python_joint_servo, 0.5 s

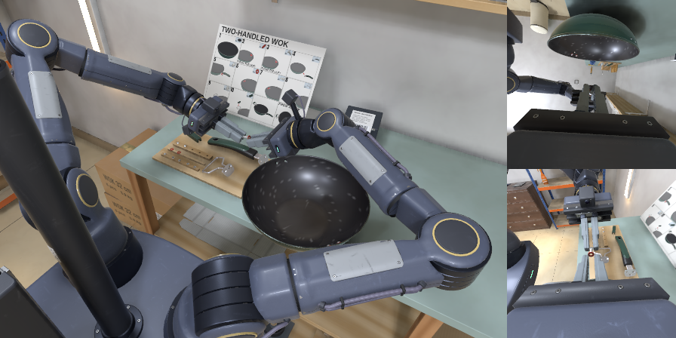R joints 47 62 83 105 -33 47 128, 445 -15 209, 0 87 -49, 100 0 -1, 11. L joints 38 40 47 107 34 47 -113, 446 30 206, 0 -95 -31, 100 0 0, 8. Torso joints 528. Base. Camera -153 -374 746, 63 38 -67, 52 -85 0
right.servo_j([0.829, 1.090, 1.455, 1.841, -0.568, 0.826, 2.232])
right.gripper.move(0.011)
left.servo_j([0.660, 0.700, 0.813, 1.863, 0.592, 0.826, -1.975])
left.gripper.move(0.008)
torso.move(0.528)
base.move(0.000, 0.000, 0.000)

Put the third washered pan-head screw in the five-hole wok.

right.servo_j([0.818, 1.091, 1.447, 1.839, -0.569, 0.817, 2.234])
right.gripper.move(0.009)
left.gripper.move(0.006)
